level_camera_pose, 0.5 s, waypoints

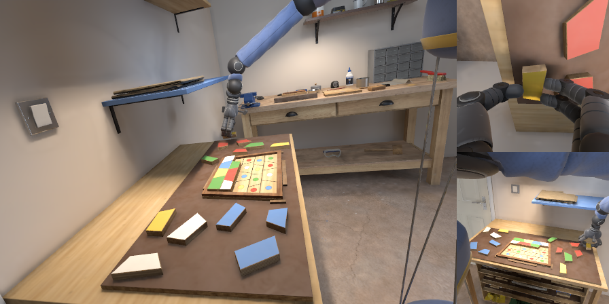R -55 339 1266, -27 96 7, -24 0 -97, 30, tips 0 -27 158, 15 26 160, -15 24 160. Base. Camera 388, -5 32 94, 99 16 0
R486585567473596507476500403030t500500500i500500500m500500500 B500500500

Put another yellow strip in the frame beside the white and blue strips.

R491579548472596503490500401015t500505499i500494498m500496498
